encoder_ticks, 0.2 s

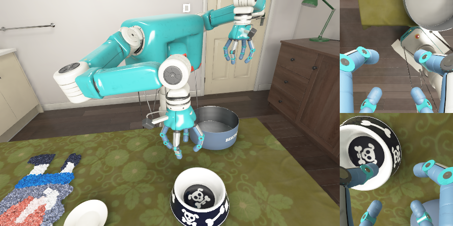R joints 40 74 -29 101 -102 96 96, 456 -448 893, 8 -3 -100, -40 92 -6, 59, tips 0 -37 123, 36 0 123, 0 36 123, -36 0 123. L joints 104 22 -67 82 -79 98 -7, 418 -28 1034, 0 0 -100, 0 -100 0, 60, tips 0 37 123, 36 0 123, 0 -36 123, -36 0 123. Torso joints 393. Camera 692 -745 1235, -58 63 -52, 76 65 -7
2502,2892,1722,3198,890,3136,3141,59,0,-37,123,36,0,123,0,36,123,-36,0,123,3228,2301,1287,2985,1152,3163,1969,60,0,37,123,36,0,123,0,-36,123,-36,0,123,393

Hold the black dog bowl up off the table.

2488,2875,1707,3184,864,3104,3112,61,0,-37,123,37,0,123,0,37,123,-37,0,123,3228,2301,1287,2985,1152,3163,1968,61,0,37,123,37,0,123,0,-37,123,-37,0,123,393
